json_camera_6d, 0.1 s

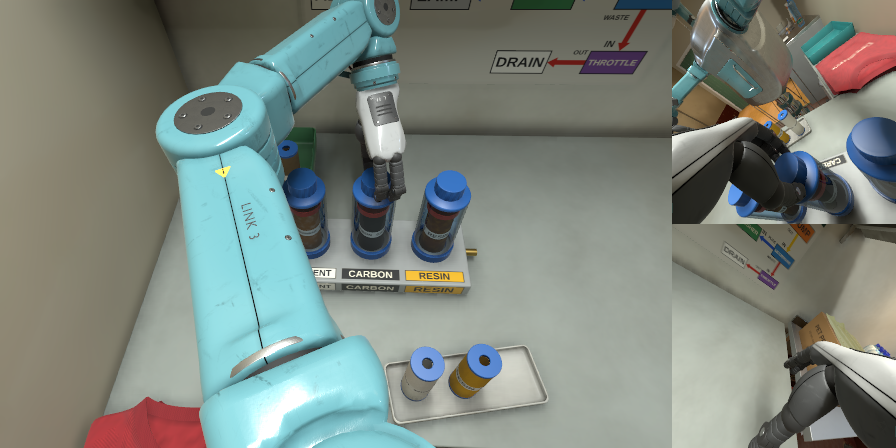R 523 118 407, 2 58 82, 53 -70 48, 96, tips 15 -12 123, 21 106 124, 4 106 125. L 60 -65 600, 3 58 81, -31 -77 56, 38, tips 16 -19 124, 21 -73 125, 4 -72 125. Base. Camera 671, -2 -58 -82
{"right": {"position": [0.523, 0.118, 0.407], "rotation": [-0.847, -0.422, 0.324, 0.532, -0.698, 0.479], "gripper": 0.096, "thumb": [0.015, -0.012, 0.123], "index": [0.021, 0.106, 0.124], "middle": [0.004, 0.106, 0.125]}, "left": {"position": [0.060, -0.065, 0.600], "rotation": [-0.951, 0.269, -0.153, -0.307, -0.767, 0.563], "gripper": 0.038, "thumb": [0.016, -0.019, 0.124], "index": [0.021, -0.073, 0.125], "middle": [0.004, -0.072, 0.125]}, "base": [0.000, 0.000, 0.000]}

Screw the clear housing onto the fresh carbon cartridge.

{"right": {"position": [0.523, 0.119, 0.406], "rotation": [-0.847, -0.422, 0.324, 0.532, -0.698, 0.479], "gripper": 0.096, "thumb": [0.015, -0.012, 0.123], "index": [0.021, 0.106, 0.124], "middle": [0.004, 0.106, 0.125]}, "left": {"position": [0.060, -0.065, 0.600], "rotation": [-0.976, 0.189, -0.105, -0.215, -0.795, 0.568], "gripper": 0.040, "thumb": [0.016, -0.019, 0.124], "index": [0.021, -0.074, 0.125], "middle": [0.004, -0.073, 0.125]}, "base": [0.000, 0.000, 0.000]}
